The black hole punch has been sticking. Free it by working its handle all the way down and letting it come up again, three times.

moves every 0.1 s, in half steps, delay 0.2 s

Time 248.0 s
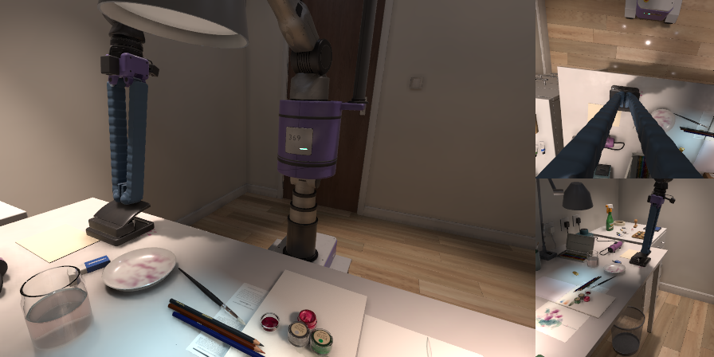C517 R417559398494599488589500455000e472378471

R502482501
R502492501
R500504500
R501516503
R502522505
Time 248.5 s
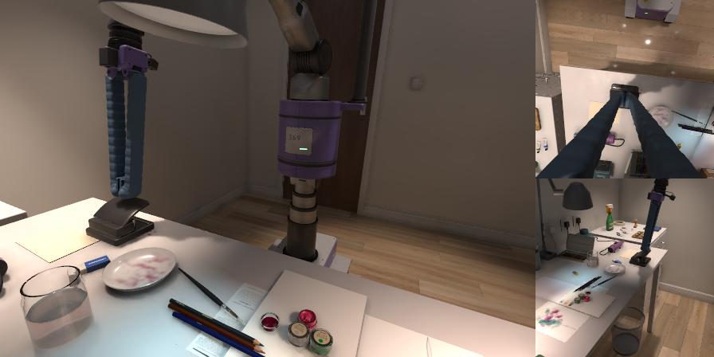C517 R417556398494599487589500455000e473376472

R504524506
R504530506
R504536506
R502538505
R501538503
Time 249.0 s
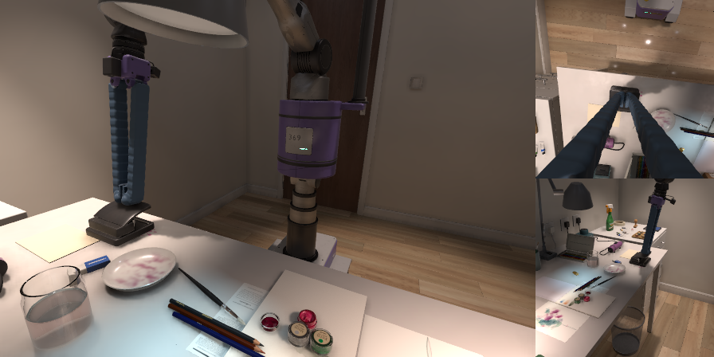C517 R417561399494599487589500455000e472378471

R501536503
R499536502
hold
R500526500
R498512499
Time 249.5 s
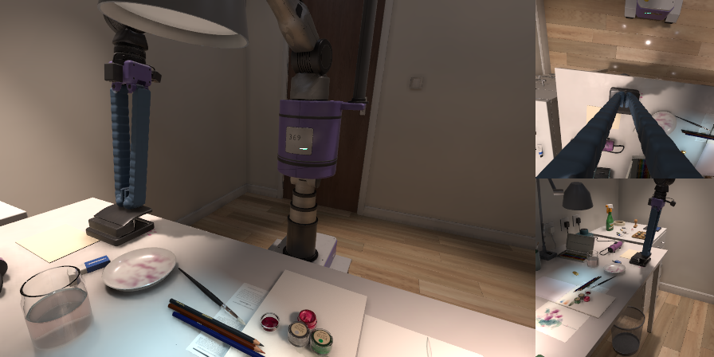C517 R418563399494599488589500455000e471380470

R497496496
R496482494
R496474494
R497468496
R500464500
